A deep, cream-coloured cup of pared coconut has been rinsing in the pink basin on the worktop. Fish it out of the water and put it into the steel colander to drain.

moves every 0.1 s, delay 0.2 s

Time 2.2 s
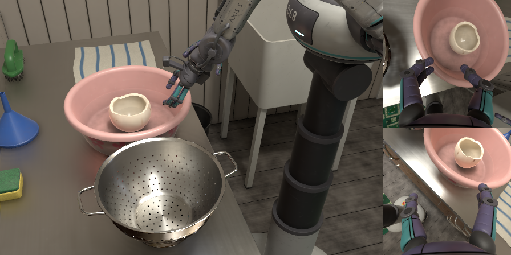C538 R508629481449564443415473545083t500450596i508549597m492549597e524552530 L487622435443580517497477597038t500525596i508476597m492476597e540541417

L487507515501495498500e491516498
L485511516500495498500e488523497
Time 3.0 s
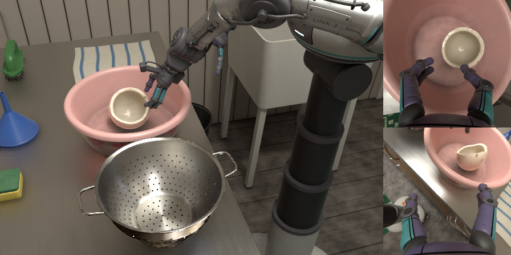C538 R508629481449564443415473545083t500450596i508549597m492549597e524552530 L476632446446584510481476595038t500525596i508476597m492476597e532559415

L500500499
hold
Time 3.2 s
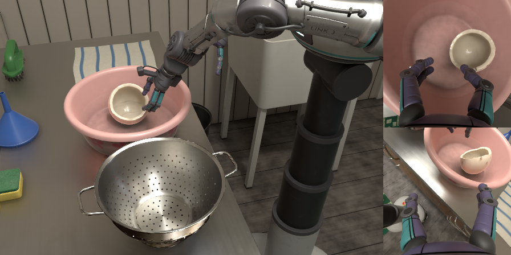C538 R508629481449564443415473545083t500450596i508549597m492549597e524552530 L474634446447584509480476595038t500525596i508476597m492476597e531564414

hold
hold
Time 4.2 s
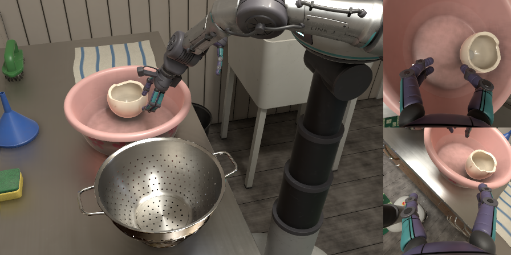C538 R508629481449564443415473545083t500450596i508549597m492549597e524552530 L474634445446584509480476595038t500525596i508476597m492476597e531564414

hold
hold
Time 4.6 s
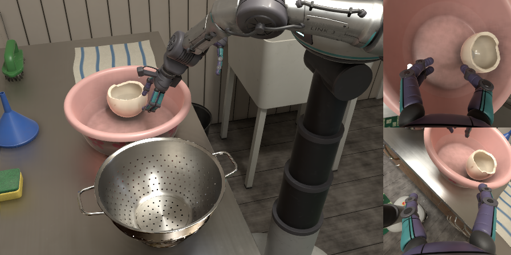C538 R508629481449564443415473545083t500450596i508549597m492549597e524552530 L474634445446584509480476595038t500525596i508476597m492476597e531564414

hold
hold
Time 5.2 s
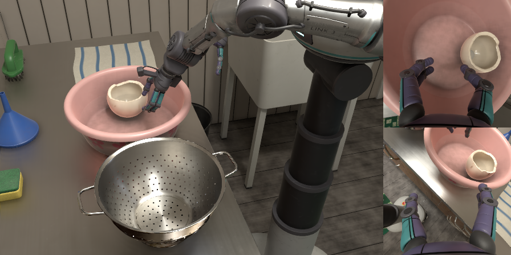C538 R508629481449564443415473545083t500450596i508549597m492549597e524552530 L474634445446584509480476595038t500525596i508476597m492476597e531564414

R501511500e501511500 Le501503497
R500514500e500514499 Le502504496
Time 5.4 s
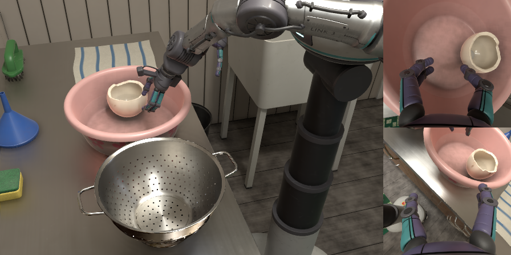C538 R508631481449564443415473545083t500450596i508549597m492549597e524554531 L474634445446584509480476595038t500525596i508476597m492476597e531564414

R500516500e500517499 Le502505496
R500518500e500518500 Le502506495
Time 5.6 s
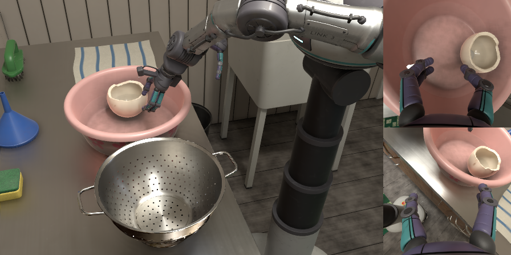C538 R508633482449564443415473545083t500450596i508549597m492549597e524555531 L474634446446584509480476595038t500525596i508476597m492476597e532564413

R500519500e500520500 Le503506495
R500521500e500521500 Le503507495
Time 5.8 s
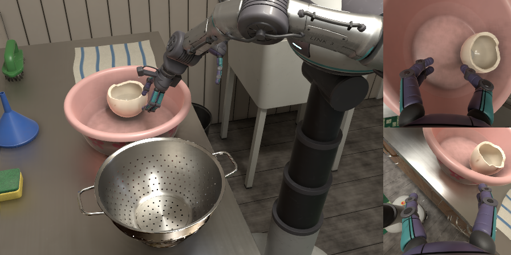C538 R508637482449564443415473545083t500450596i508549597m492549597e524559530 L474634445446584509480476595038t500525596i508476597m492476597e532566412

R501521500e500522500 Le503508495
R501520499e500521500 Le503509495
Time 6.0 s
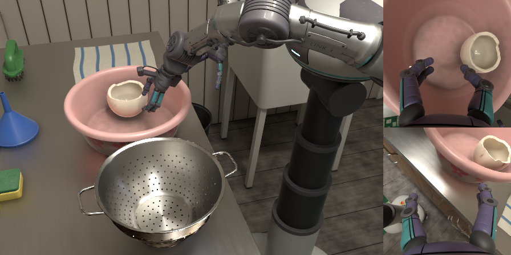C538 R508643482449564443415472545083t500450596i508549597m492549597e524565530 L474634445446584509480476595038t500525596i508476597m492476597e533568411

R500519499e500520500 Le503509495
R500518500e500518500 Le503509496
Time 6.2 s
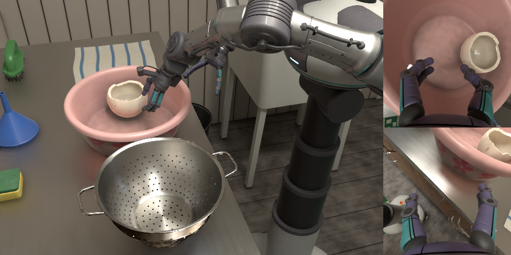C538 R508646482449564443415472545083t500450596i508549597m492549597e524568531 L474634445446584509480476595038t500525596i508476597m492476597e533569410

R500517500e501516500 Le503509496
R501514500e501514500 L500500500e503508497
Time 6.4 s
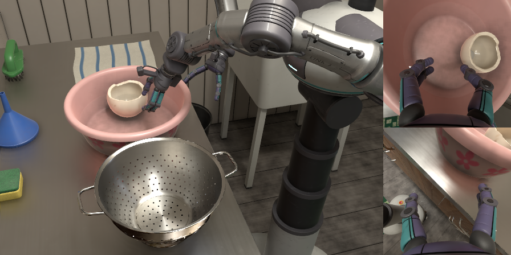C538 R508650481449564443415473545083t500450596i508549597m492549597e524572531 L474634446446584509480476595038t500525596i508476597m492476597e534571409

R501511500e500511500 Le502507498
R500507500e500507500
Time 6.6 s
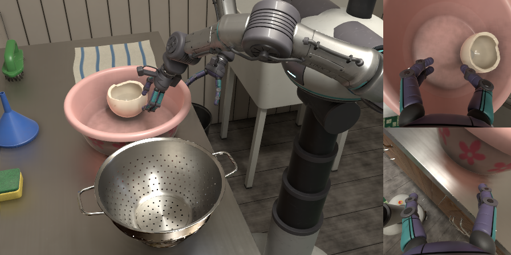C538 R508654481449564443415473545083t500450596i508549597m492549597e524576531 L474634445446584509480476595038t500525596i508476597m492476597e534573409

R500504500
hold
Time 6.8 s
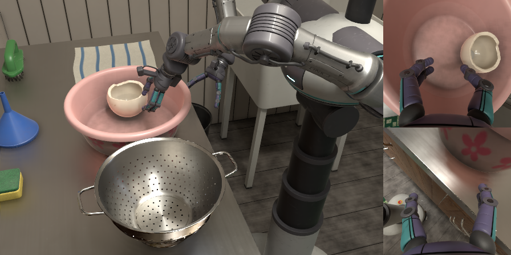C538 R508656481449564443415473545083t500450596i508549597m492549597e524579530 L474634446446584509480476595038t500525596i508476597m492476597e535575408

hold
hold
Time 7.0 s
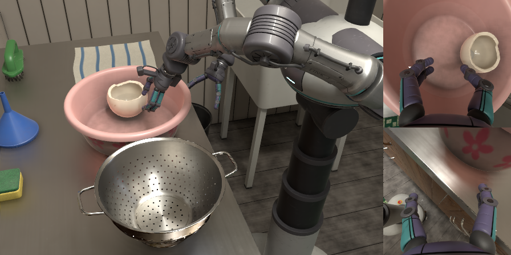C538 R508656481449564443415473545083t500450596i508549597m492549597e524579531 L474634446446584509480476595038t500525596i508476597m492476597e535575408

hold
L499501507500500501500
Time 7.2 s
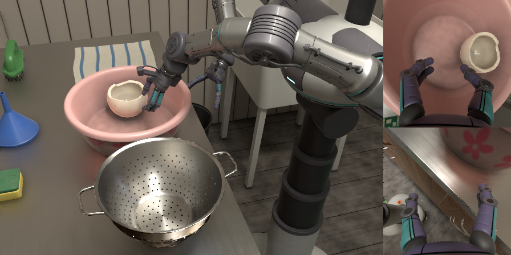C538 R508656481449564443415473545083t500450596i508549597m492549597e524579531 L474634446446584509480476595038t500525596i508476597m492476597e535575408

R500500500 L498502515500501502500
L497503524500501503500e497513515
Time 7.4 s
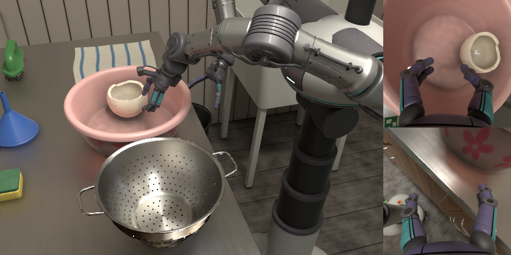C538 R508656481449564443415472545083t500450596i508549597m492549597e524579531 L474634446446584509480476595038t500525596i508476597m492476597e535575409

L495503529500501504500e496520517
L491508527501501504500e495527516
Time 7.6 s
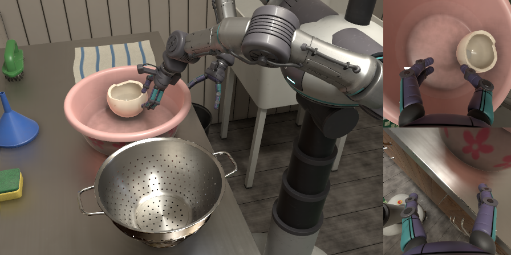C538 R508656481449564443415473545083t500450596i508549597m492549597e524579531 L473635451444583510481476595038t500525596i508476597m492476597e534578412

L488514521501501505500e493534514
L486518510e495534509
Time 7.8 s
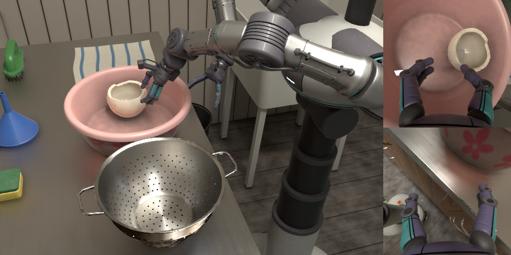C538 R508656481449564443415473545083t500450596i508549597m492549597e524579530 L472636457442581510482475595038t500525596i508476597m492476597e533583415

L487519501500500502500t500498500i500502500m500502500e496533504
L490517497t500495500i500505500m500505500e497528502
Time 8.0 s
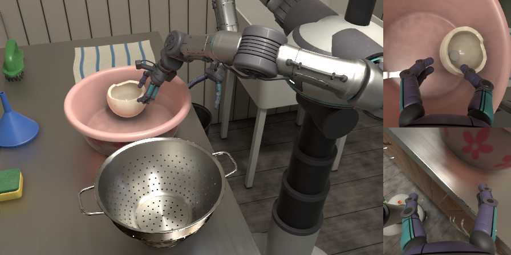C538 R508656481449564443415473545083t500450596i508549597m492549597e524579530 L469639460440579511483474595038t500525596i508476597m492476597e533587417

Re500500500 L492513497e499525501
L493510500500501501500t500495500i500505500m500505500e502525502
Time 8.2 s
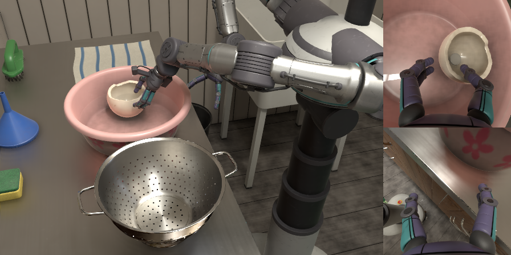C538 R508656481449564443415473545083t500450596i508549597m492549597e524579531 L466644459440579511484474595035t500523596i508477597m492477597e532597418

L493509497500500501500t500495500i500505500m500505500e503527501
L496507495t500495500i500505500m500505500e501518500
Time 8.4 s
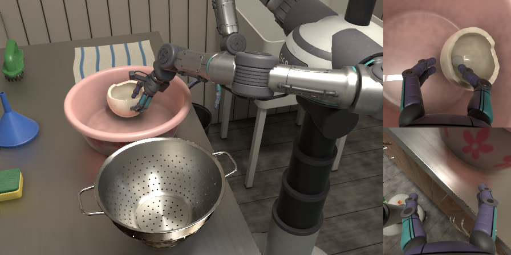C538 R508656481449564443415473545083t500450596i508549597m492549597e524579531 L465646459439579511484474595029t500520596i508480597m492480597e532602418

Lt500495500i500505500m500505500e500507499
L500500500500500500500t500495500i500505500m500505500
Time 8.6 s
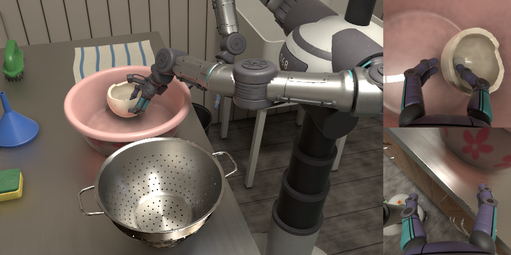C538 R508656481449564443415473545083t500450596i508549597m492549597e524579531 L464648458439579511484474595023t500517596i508483597m492483597e532607418

Lt500495500i500505500m500505500
Lt500495500i500505500m500505500
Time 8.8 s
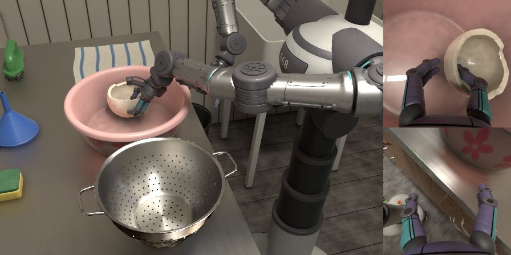C538 R508656481449564443415473545083t500450596i508549597m492549597e524579531 L464648458439579511484474595018t500515596i508485597m492485597e532607418

Lt500495500i500505500m500505500
Lt500495500i500505500m500505500
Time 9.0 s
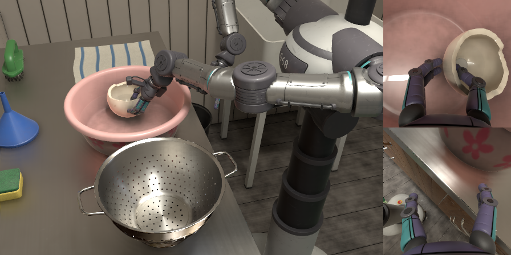C538 R508657481449564443415473545083t500450596i508549597m492549597e524579531 L464648458439579511484474595011t500511596i508489597m492489597e532607419

Lt500500499i500505500m500501500
Lt500494497i500505498m500505498
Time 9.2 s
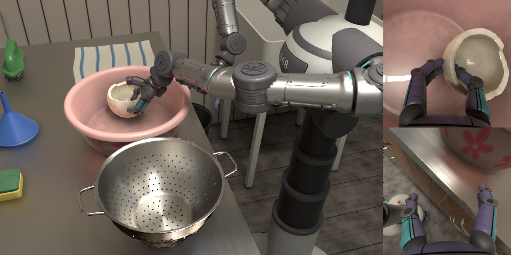C538 R508657481449564443415473545083t500450596i508549597m492549597e524579531 L464648458439579511484474595008t500510596i508490597m492490597e532607419

Lt500482490i500513493m500514493
Lt500474482i500519488m500521488
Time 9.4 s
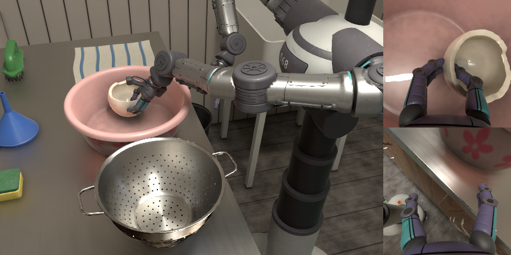C538 R508656481449564443415473545083t500450596i508549597m492549597e524579531 L464648458439579511484474595007t500510596i508492597m492491597e532607419

Lt500473480i500520487m500522486
L500499500t500475481m500523487
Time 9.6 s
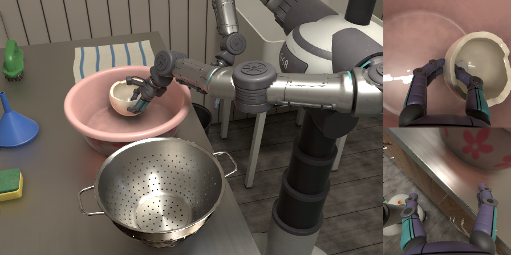C538 R508656481449564443415473545083t500450596i508549597m492549597e524579531 L464648458439579511484474595004t500508595i508493596m492492597e532607419

L500494500i500520488
L501487500
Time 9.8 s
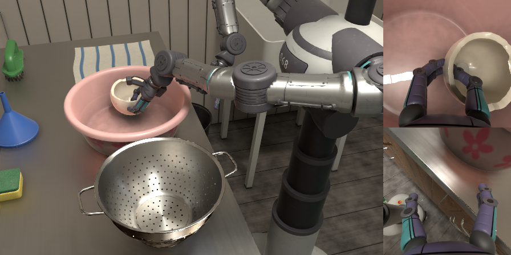C538 R508657481449564443415473545083t500450596i508549597m492549597e524579531 L464648458439579511484474595003t500507595i508493596m492492596e532607419

L501478499
L501471497
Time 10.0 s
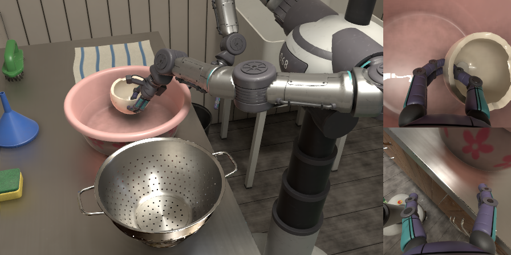C538 R508657481449564443415473545083t500450596i508549597m492549597e524579531 L464647458439579511484474595003t500507595i508493596m492492596e532606419

L503462491500499500500
L505456485500498499500
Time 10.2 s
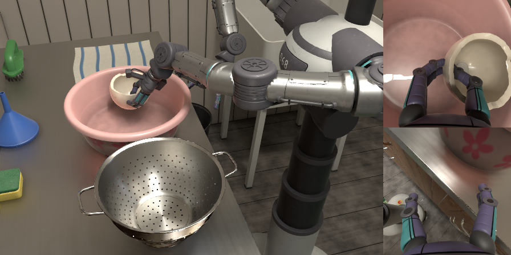C538 R508657481449564443415473545083t500450596i508549597m492549597e524579531 L464640458439579511484474595003t500507595i508493596m492492597e531602416

L508455476500496499500
L512458467500495499500
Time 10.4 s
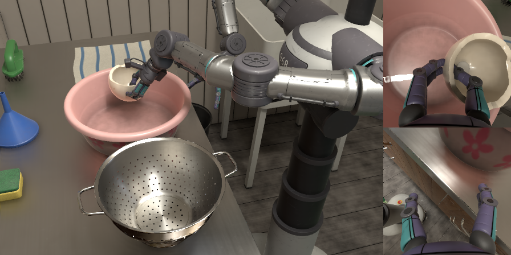C538 R508657481449564443415473545083t500450596i508549597m492549597e524579531 L464633456439579510483475595003t500507595i508493596m492492596e531600414

L514465459500494498500
L515473454501493498500
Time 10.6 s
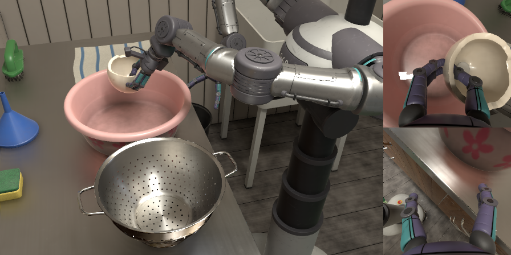C538 R508657481449564443415473545083t500450596i508549597m492549597e524579531 L466624450440579508479475595003t500507595i508493596m492492596e530594408

L516480450501493498500
L517484448500493498500
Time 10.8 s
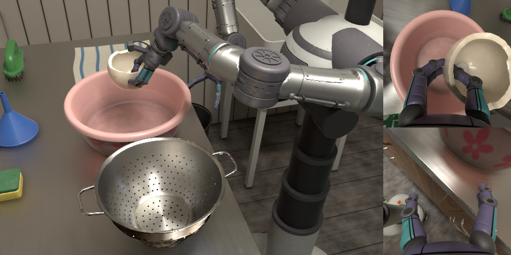C538 R508657481449564443415473545083t500450596i508549597m492549597e524579531 L470616438441580504473475593003t500507595i508493596m492492596e531588394

L518489448500493498500t500476482m500523486
L518492448500493498500e519501458
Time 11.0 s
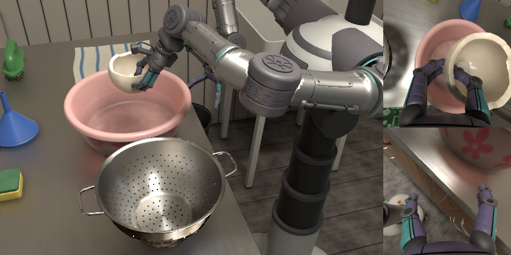C538 R508657481449564443415473545083t500450596i508549597m492549597e524579531 L474613427442581501468475592003t500507595i508493596m492492596e534586384

L517495447500493498500
L517497446500494498500
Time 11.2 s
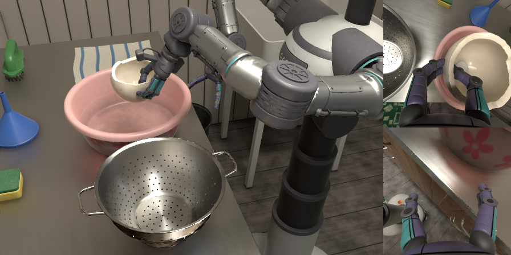C538 R508657481449564443415473545083t500450596i508549597m492549597e524579531 L478611416443582499463476590003t500507595i508493596m492492596e538585375

L518499447500494498500
L518501448500493498500
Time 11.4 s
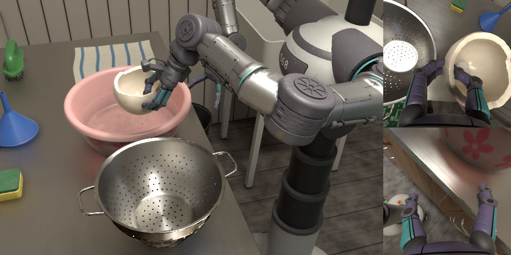C538 R508657481449564443415473545083t500450596i508549597m492549597e524579531 L480610407444582496460476588003t500507595i508493596m492492596e541586371

L516502450500493498500
L515503453500494498500
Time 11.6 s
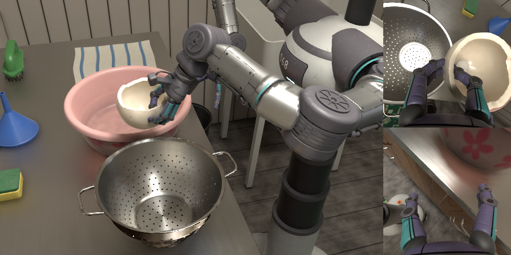C538 R508656481449564443415473545083t500450596i508549597m492549597e524579531 L485611393445583493454477586003t500507595i508493596m492492596e549587360

L513503460500495499500
L511503468500496499500
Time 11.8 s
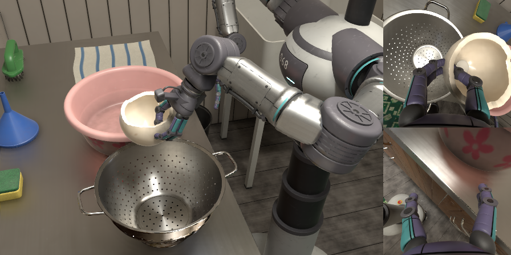C538 R508657481449564443415473545083t500450596i508549597m492549597e524579531 L488611383447584491450478584003t500507595i508493596m492492596e555587355

L508503477500497499500
L505502485
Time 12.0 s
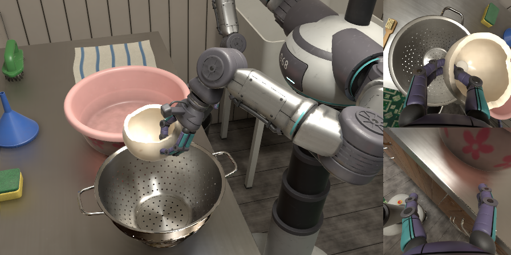C538 R508656481449564443415473545083t500450596i508549597m492549597e524579531 L491612376448585489447478582003t500507595i508493596m492492596e559588352

L503500493501499500500
hold
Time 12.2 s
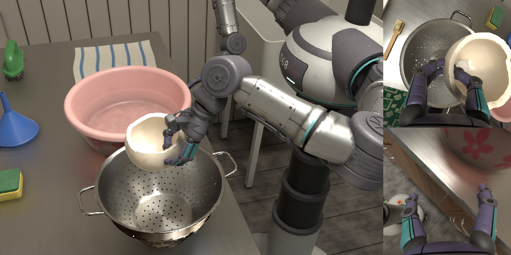C538 R508657481449564443415473545083t500450596i508549597m492549597e524579531 L492613372449585488446479581003t500507595i508493596m492492596e562589351

hold
hold
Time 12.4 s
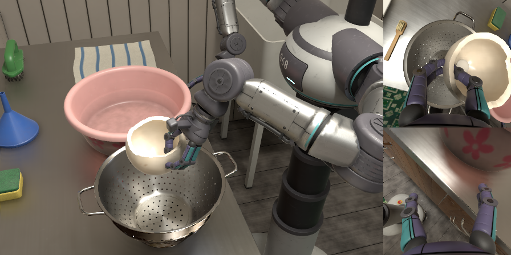C538 R508657481449564443415473545083t500450596i508549597m492549597e524579531 L492613371449585488445478581003t500507595i508493596m492492596e562589351

L500500500
hold
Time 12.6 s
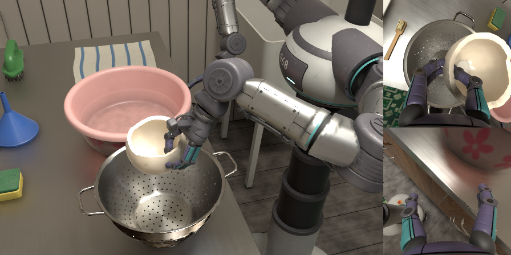C538 R508657481449564443415473545083t500450596i508549597m492549597e524579531 L492613372449585488445478581003t500507595i508493596m492492596e562589351

hold
hold
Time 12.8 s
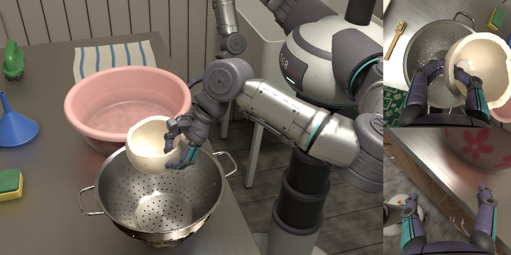C538 R508657481449564443415473545083t500450596i508549597m492549597e524579531 L492613372449585488445478581003t500507595i508493596m492492596e562589351

hold
Lt500476483m500524485
